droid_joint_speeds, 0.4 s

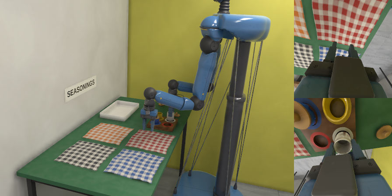R joints -44 -3 107 0 -104 44, 317 17 882, -1 0 -100, 0 -100 0, 53. L joints 34 2 109 0 -111 -124, 376 417 922, 1 0 -100, -100 0 -1, 40. Torso joints 764. Base. Camera -34 1864 1614, 27 -91 -31, -95 -29 4

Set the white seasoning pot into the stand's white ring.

[0.00, 0.00, -0.02, 0.00, 0.03, 0.00, 0.51, 0.00, 0.00, 0.00, 0.00, 0.00, 0.00, 0.57, 0.000, 0.000, 0.000, 0.000]
